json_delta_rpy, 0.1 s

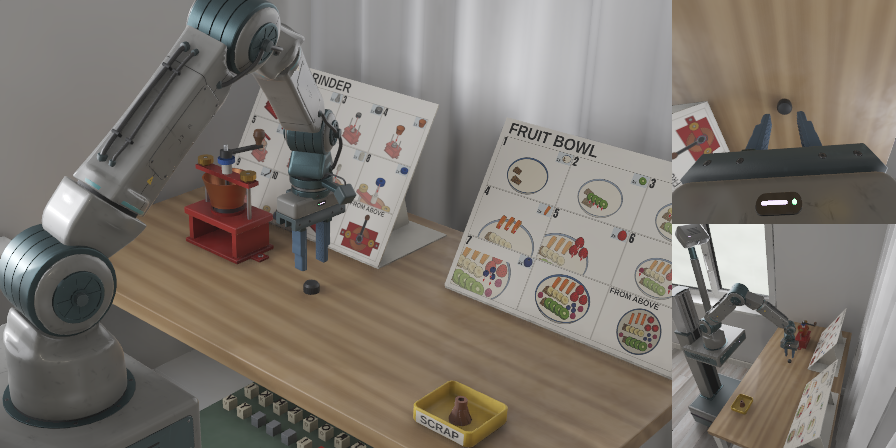R 580 93 61, 0 1 -100, -100 2 0, 37. Camera -546 -1069 858, 65 64 -41, 70 -71 1

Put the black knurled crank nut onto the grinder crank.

{"arm": {"position": {"x": 0.0, "y": -0.1, "z": -3.1}, "rotation": {"roll": 0.3, "pitch": 0.3, "yaw": 1.0}}}
